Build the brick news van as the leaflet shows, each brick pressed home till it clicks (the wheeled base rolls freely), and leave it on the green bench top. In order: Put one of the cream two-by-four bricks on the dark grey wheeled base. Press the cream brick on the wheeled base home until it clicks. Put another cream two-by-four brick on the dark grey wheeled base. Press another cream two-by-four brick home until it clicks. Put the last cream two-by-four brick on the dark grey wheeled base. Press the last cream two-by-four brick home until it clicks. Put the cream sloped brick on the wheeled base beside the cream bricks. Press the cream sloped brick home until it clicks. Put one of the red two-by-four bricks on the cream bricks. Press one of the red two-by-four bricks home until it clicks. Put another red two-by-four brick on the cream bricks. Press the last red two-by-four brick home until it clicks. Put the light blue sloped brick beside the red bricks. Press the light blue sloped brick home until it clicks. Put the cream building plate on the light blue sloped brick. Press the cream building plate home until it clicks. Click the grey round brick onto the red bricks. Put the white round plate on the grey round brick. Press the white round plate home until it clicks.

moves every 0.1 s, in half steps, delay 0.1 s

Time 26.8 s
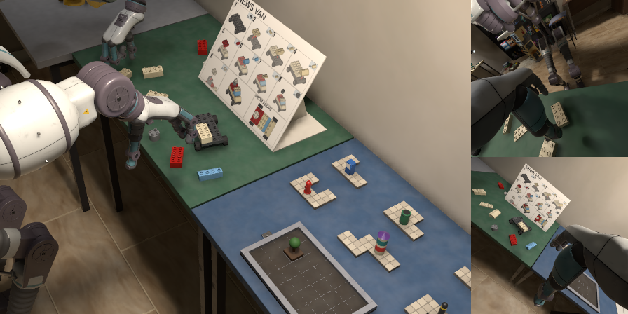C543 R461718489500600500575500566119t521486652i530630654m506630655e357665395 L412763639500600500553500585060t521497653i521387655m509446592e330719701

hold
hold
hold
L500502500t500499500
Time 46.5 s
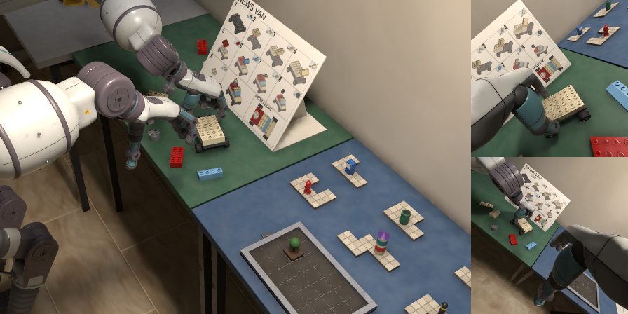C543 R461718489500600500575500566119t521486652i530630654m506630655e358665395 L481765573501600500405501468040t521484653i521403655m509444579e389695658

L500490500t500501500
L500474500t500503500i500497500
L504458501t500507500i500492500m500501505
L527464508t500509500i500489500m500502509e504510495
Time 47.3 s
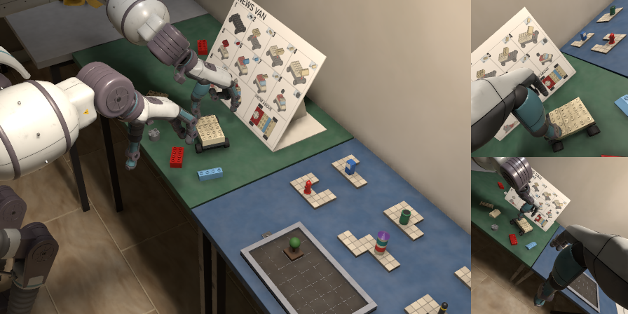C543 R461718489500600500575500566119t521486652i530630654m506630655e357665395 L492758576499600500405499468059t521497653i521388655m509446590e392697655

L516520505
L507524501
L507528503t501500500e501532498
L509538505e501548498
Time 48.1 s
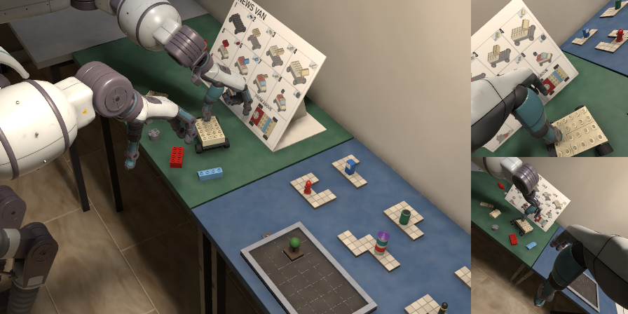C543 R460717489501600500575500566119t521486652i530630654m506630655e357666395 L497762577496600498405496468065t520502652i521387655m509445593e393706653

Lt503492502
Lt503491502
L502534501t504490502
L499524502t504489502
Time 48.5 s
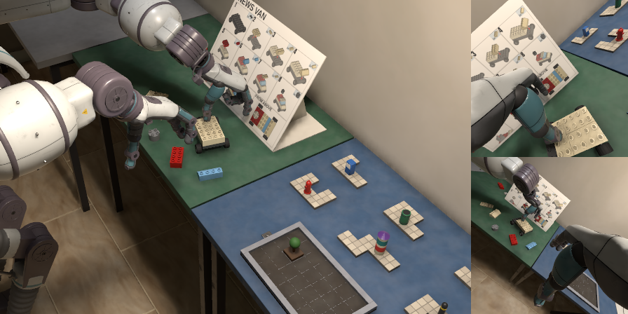C543 R460717489501600500575500566119t521486652i530630654m506630655e357666395 L497762577495600498405495468065t520502652i521387655m509445593e393706653

L494512501t505488502
L492498501
L493484499t503490501
L494476501
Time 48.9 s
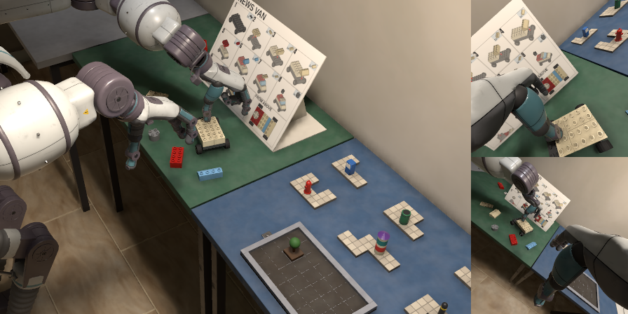C543 R461718489500600500575500566119t521486652i530630654m506630655e357666395 L495761577498600500405498468057t524493654i521387655m509445593e392705654

L492472501502502494500t500497500
L474474510501512498500t498505499e478482531
L454478519500526500500t497507499e460486553
L450488524500546500500e449496567
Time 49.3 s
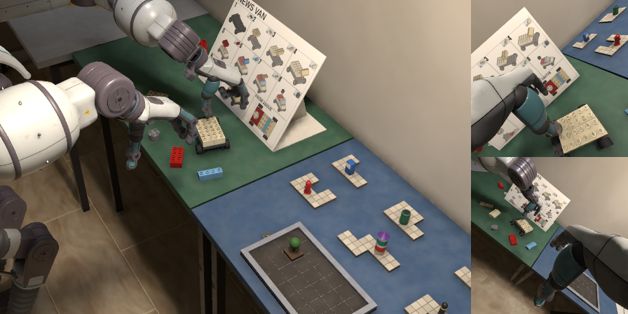C543 R461718489500600500575500566119t521486652i530630654m506630655e357666395 L491755579500600501403500476058t523494654i521387655m509445593e388702660

L455498521499564502500e446510567
L462506518499572502500e444516563
L465504515497574503500e450518552
L465506515497576503500e454522545
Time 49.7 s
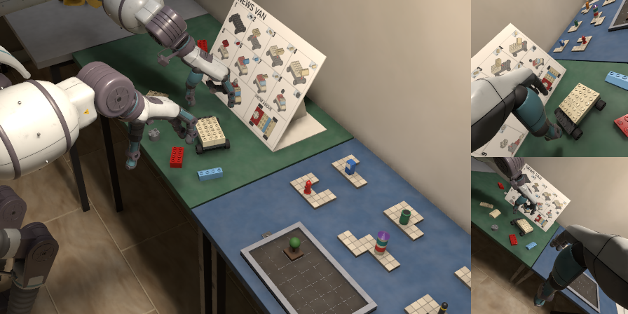C543 R461717489500600500575500566119t521486652i530630654m506630655e357666395 L483755582500600501401500516060t522497653i521387655m509445593e378704672

L465508515497576503500e461530536
L465504515497576503500e469532526
L463506514497574503500e480534515
L465506515497574503500e489536507
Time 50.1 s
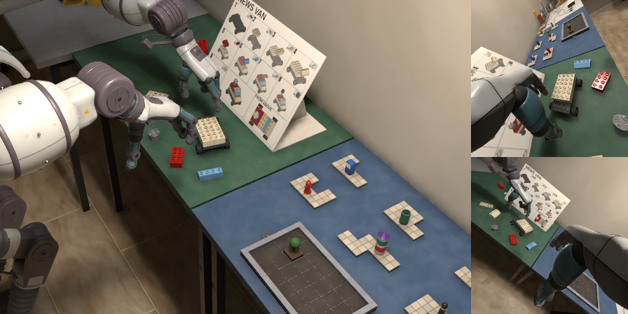C543 R461718489500600500575500566119t521486652i530630654m506630655e357666395 L476756585500600501423499564060t522497653i521387655m509445593e372710678

L465506515497576503500e496540499
L463506514497576503500e506538489
L463504514497576503500e514530483
L464504512499574504500e522522476
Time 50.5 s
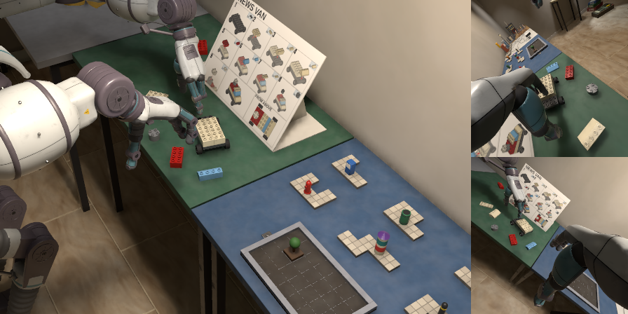C543 R461718489500600500575500566119t521486652i530630654m506630655e357666395 L468757589501600501465500594060t522497653i521387655m509445593e372717677

L466504514499574504500e527516473
L466504514500576503500e528508471
L465506515500576503500e533504468
L465504515502576504500e531498468
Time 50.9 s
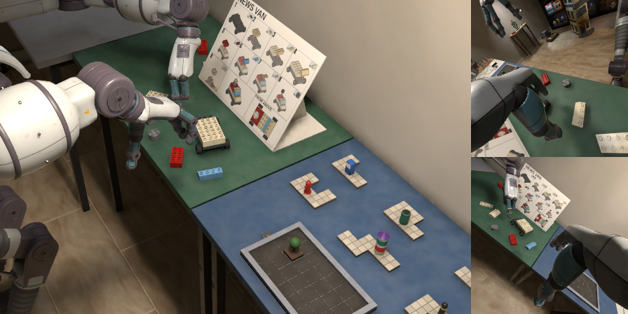C543 R461718489500600500575500566119t521486652i530630654m506630655e358666395 L460758592501600500523500597060t522497653i521387655m509445593e376720672

L463506514502572504500e528496471
L459508516500564503500e515496484
L458514517500550503500e504486498
L466518514502530504500e497480507
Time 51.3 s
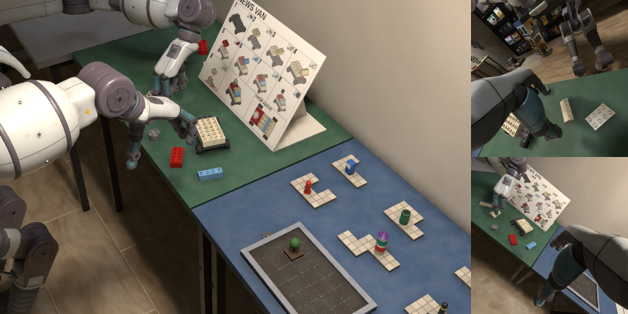C543 R461718489500600500575500566119t521486652i530630654m506630655e358665395 L452760596501600500563500578060t521497653i521387655m509445593e379719669

L481518508e497480507
L492516504e496492505
hold
hold
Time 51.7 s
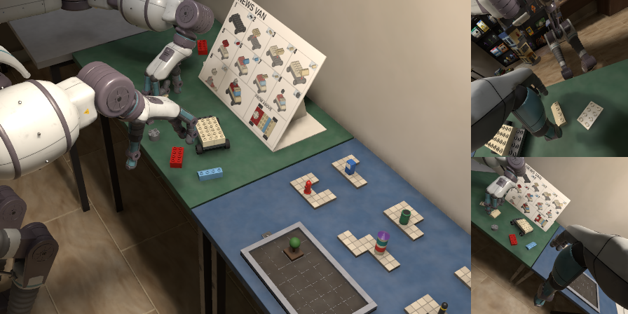C543 R461718489500600500575500566119t521486652i530630654m506630655e358665395 L450763597500600501566500575060t521497653i521387655m509445593e378716670

hold
L497518503498500499500t500498500i500501500
L496534505t500494500i500504500
L495548506t500491500i500508500
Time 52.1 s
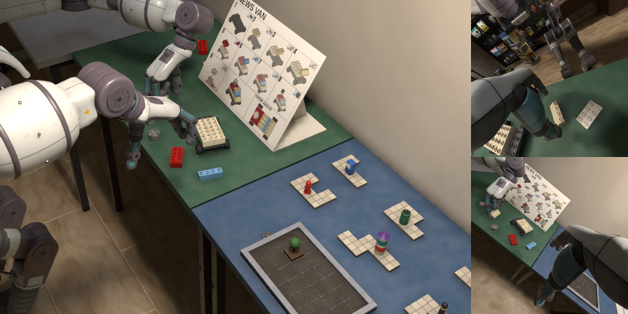C543 R461718489500600500575500566119t521486652i530630654m506630655e358665395 L449768597500600500566500575055t522493653i521390655m509445593e377719671

L497544503t500489500i500510500e497520500
L499534502t500489500i501511500e497512500
L500518500t500490500i501510500
Lt500499500i500502500
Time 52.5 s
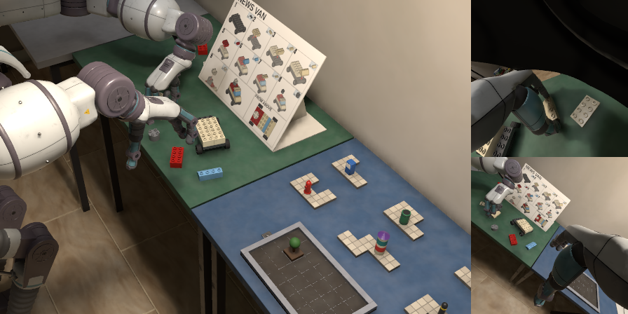C543 R461718489500600500575500566119t521486652i530630654m506630655e357665395 L449773598500600500566500575038t522482653i522401655m509445593e377722671

Lt500490499i501511499m500500498
Lt501478497i502522497m500501496
Lt502471494i504529494
Lm500500496
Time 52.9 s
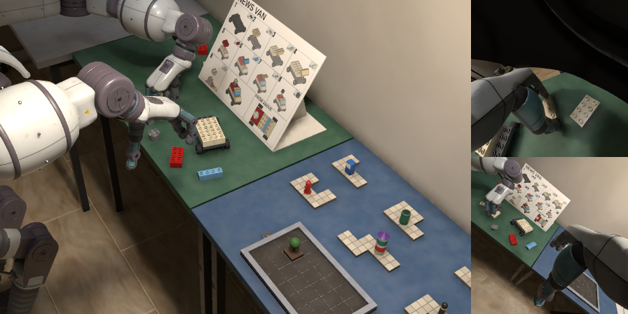C543 R461718489500600500575500566119t521486652i530630654m506630655e358665395 L449774598500600500566500575035t521480653i521402654m509446589e376722671

Lt502470494i504531494m500500496
L500500500t502472494i504529494m500500496
L500490500t502473495i503528495m500500496
L500476500500498500500t502474495i503526495m500500496
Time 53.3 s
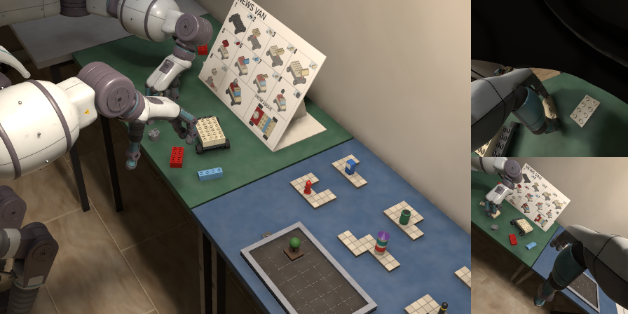C543 R461718489500600500575500566119t521486652i530630654m506630655e358665395 L449773598500600500566500575035t521480653i522403654m509446584e376722671

L501454498500488500500t502476496i503525496m500500496
L503442497500474500500t502477496i503524496m500500497e487472520
L505446497500452500500i503523496m500499498e475472531
L508458496500436500500t501478497m500499498e460482540
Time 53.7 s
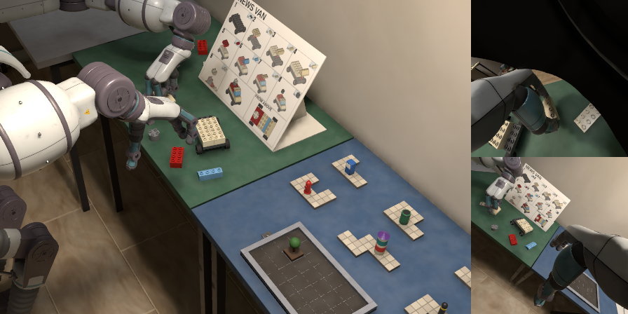C543 R461718489500600500575500566119t521486652i530630654m506630655e357666395 L450762597500600500547500589036t522480653i521403654m509445580e374717674

L514468496498428499500i503522497m500498499e453490542
L518472491500426497500t501479497m500499499e456486539
L520478488500426497500e458484536
L524480486500426497500e465474531
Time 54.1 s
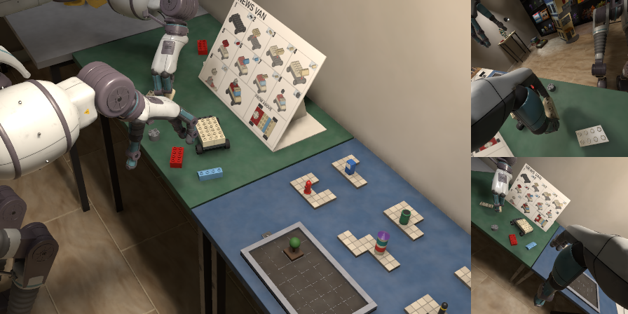C543 R461718489500600500575500566119t521486652i530630654m506630655e357666395 L453757595500600501503499600037t521481653i521403654m509444579e366713682

L527486486497426497500e469472526
L528488484497426497500e475466521
L530494485500426497500e483460515
L531494484500426497500e490452510
